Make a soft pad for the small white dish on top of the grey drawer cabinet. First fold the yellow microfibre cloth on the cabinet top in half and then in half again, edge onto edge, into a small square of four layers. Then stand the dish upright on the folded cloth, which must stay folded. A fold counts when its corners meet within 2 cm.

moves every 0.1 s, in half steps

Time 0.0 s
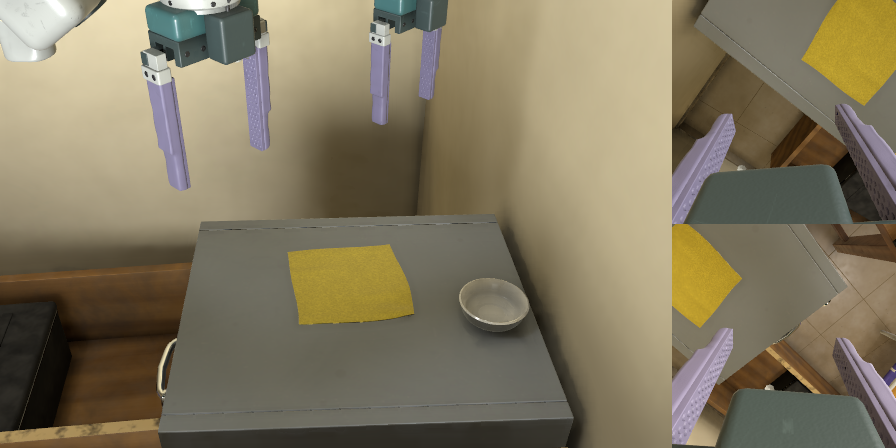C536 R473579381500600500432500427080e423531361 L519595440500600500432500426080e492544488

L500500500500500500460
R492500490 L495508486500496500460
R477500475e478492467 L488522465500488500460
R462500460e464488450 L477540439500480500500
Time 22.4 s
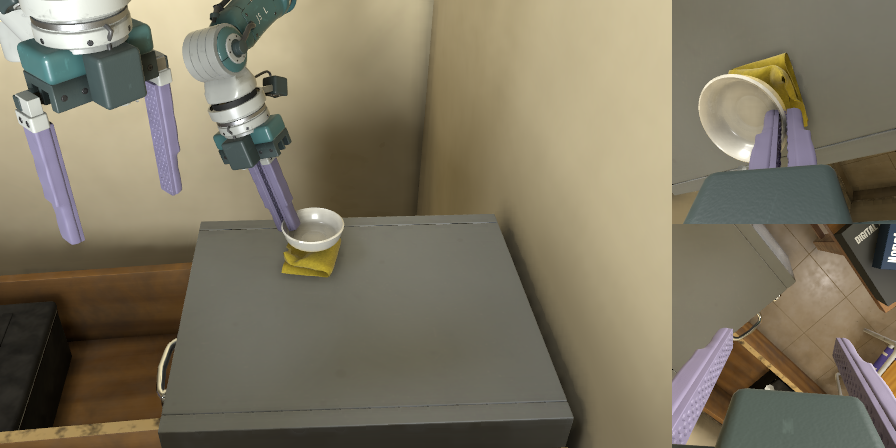C536 R456579363500600500432500427080e405530343 L483633429532594487412534534004e480561487

L492522500
L490516500
L490510500
L492506500
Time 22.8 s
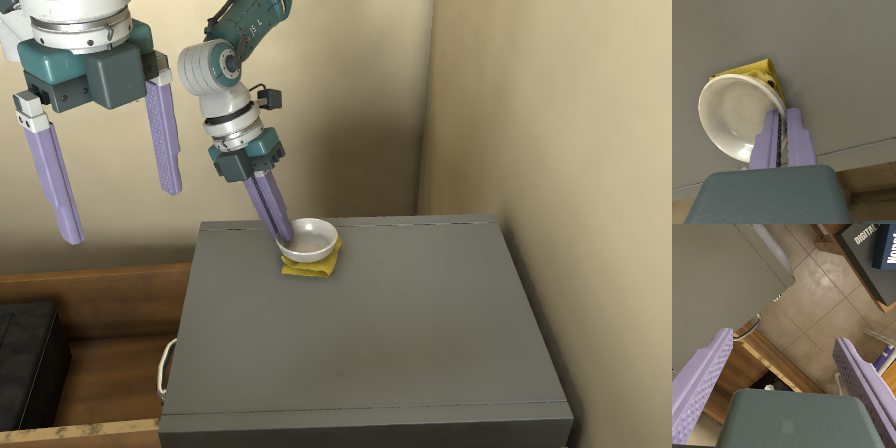C536 R456579363500600500432500427080e405529343 L481637429532594488412534534004e478563487

hold
hold
hold
L500500500500500500519
hold
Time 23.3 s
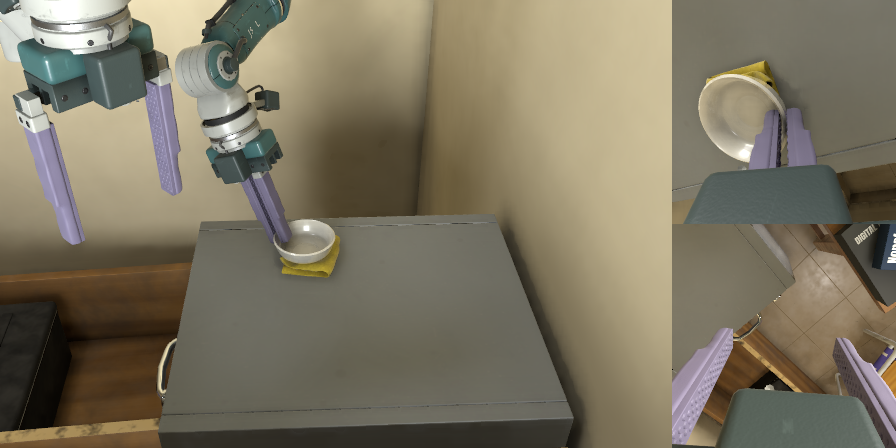C536 R456579363500600500432500427080e405529343 L481637429532594488412534534004e478563487

hold
hold
hold
hold
L498494502
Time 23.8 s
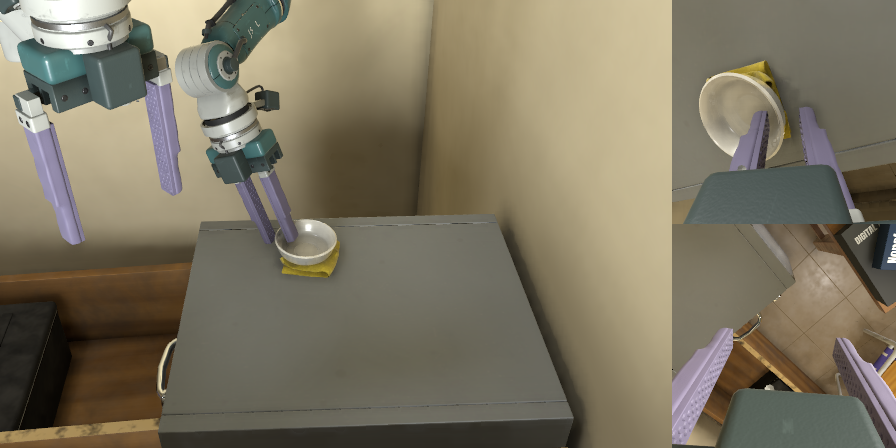C536 R456579363500600500432500427080e405529343 L481637429532594488412534534023e478563487

L494482502
L490460504502500504500
L488436505504500510500
L492420504505500516540e532464500
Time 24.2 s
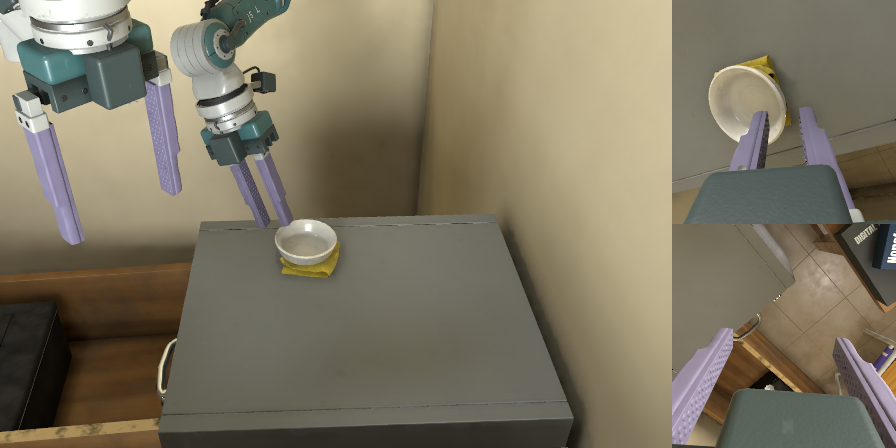C536 R456579363500600500432500427080e405530343 L479629430529595489411531534023e480560488

L498414500507500518540
L502420500507500516540
L504434498507500514540
L502456500504500510540
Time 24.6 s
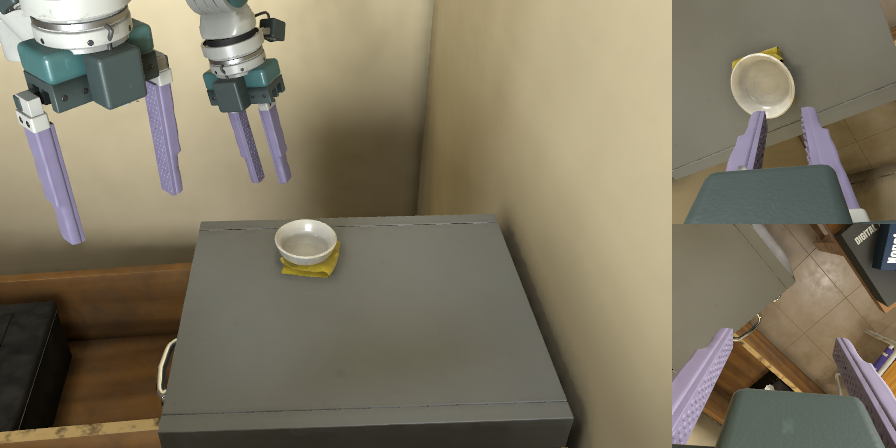C536 R456579363500600500432500427080e405529343 L478614430520598492409521535027e486554487

L502478498502500506540
L500494500500500502540
hold
hold
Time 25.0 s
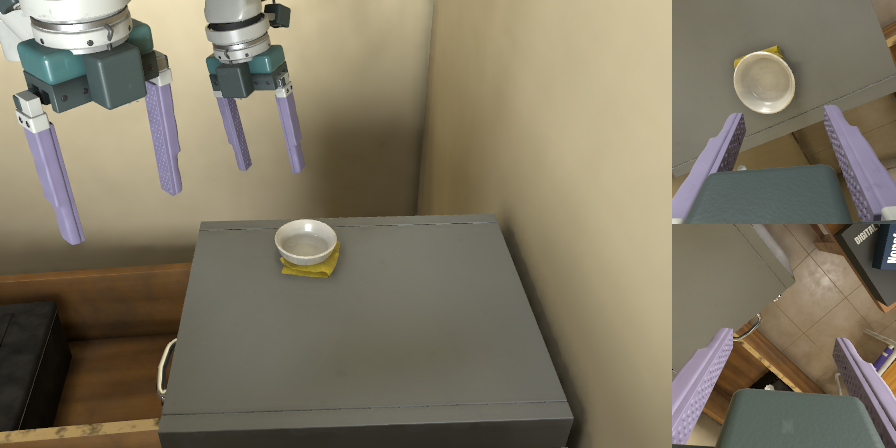C536 R456579363500600500432500427080e405529343 L479610430516598493408517536066e487552487

hold
hold
hold
hold
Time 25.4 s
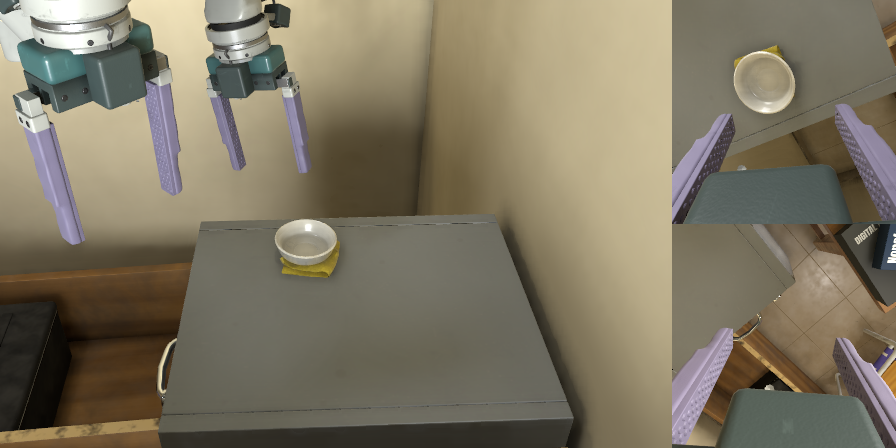C536 R456579363500600500432500427080e405529343 L479610430516598493408517536080e487552487

hold
hold
hold
hold
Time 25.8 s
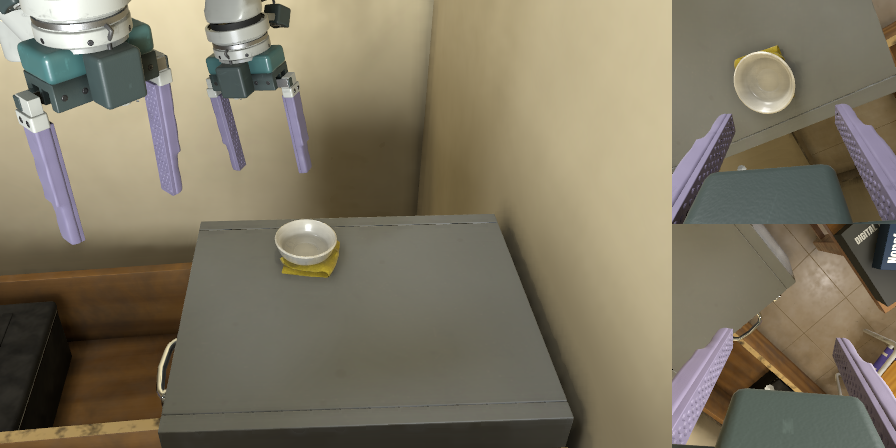C536 R456579363500600500432500427080e405529343 L479610430516598493408517536080e487552487

hold
hold
hold
hold
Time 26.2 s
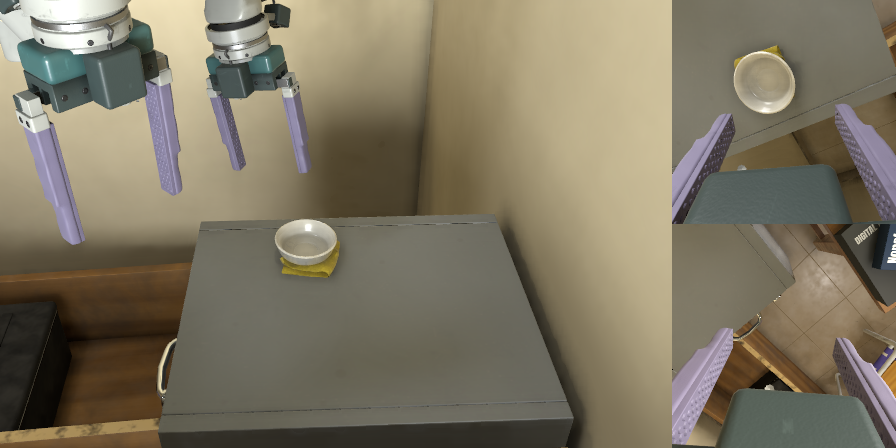C536 R456579363500600500432500427080e405529343 L479610430516598493408517536080e487552487

done
